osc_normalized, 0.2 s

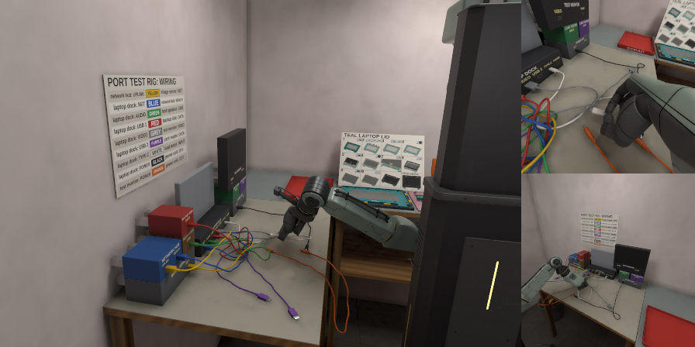R 148 489 35, -6 43 -90, 100 -1 -7, 0, tips 22 46 129, 25 65 131, 8 54 76, -13 52 68. Base. Camera -871 313 545, 94 23 -27, 24 -97 1

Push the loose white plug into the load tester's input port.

[0.116, 0.064, 0.057, -0.011, -0.009, 0.000, 1.00, 0.000, 0.000, 0.000, 0.000, 0.000, 0.000, 0.000, 0.000, 0.000, 0.000, 0.000, 0.000, 0.000, 0.000, 0.000]
